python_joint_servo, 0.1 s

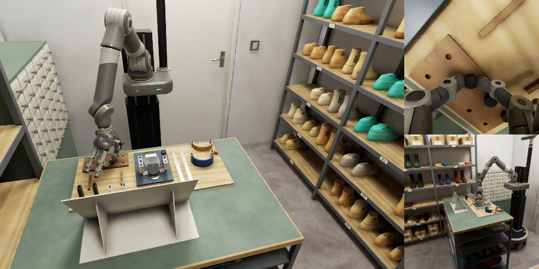R joints 16 43 -9 110 5 33 3, 528 -203 42, 0 0 -100, 70 -71 0, 19, tips 0 -24 175, 30 113 166, 0 19 178, -30 115 165. Torso joints 863. Base. Camera 1594 -71 858, -80 25 -55, 27 96 4
arm.servo_j([0.271, 0.750, -0.165, 1.911, 0.083, 0.577, 0.050])
arm.gripper.move(0.019)
arm.move_thumb(0.000, -0.024, 0.175)
arm.move_index(0.030, 0.113, 0.166)
arm.move_middle(0.000, 0.019, 0.178)
arm.move_ring(-0.030, 0.115, 0.165)
torso.move(0.863)
base.move(0.000, 0.000, 0.000)

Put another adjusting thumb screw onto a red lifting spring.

arm.gripper.move(0.004)
arm.move_thumb(0.000, -0.017, 0.173)
arm.move_index(0.030, 0.106, 0.171)
arm.move_middle(0.000, 0.009, 0.174)
arm.move_ring(-0.030, 0.107, 0.170)
